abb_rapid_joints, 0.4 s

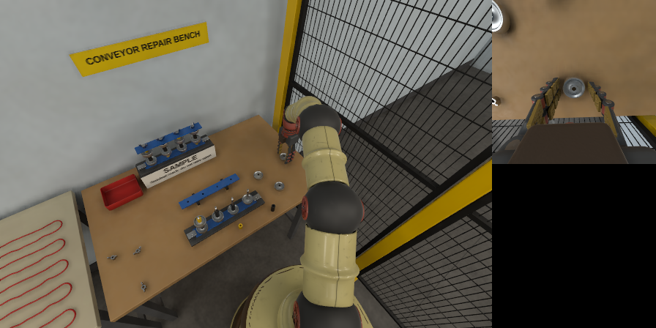R joints 21 51 24 56 0 49 -126, 729 -263 25, 0 1 -100, 96 27 0, 62. Torso joints 272. Base. Camera 53 165 938, 59 -19 -79, -30 -95 0
MoveAbsJ [20.8,50.8,23.6,56.0,0.4,49.4,-126.5], vmax, fine, tool0;
g_MoveTo 61.9;
Set_torso [272.5];
Set_base [0.0,0.0,0.0];

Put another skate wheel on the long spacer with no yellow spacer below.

MoveAbsJ [20.8,50.9,23.6,55.9,0.4,49.5,-126.5], vmax, fine, tool0;
g_MoveTo 36.9;
Set_base [0.2,0.0,0.0];
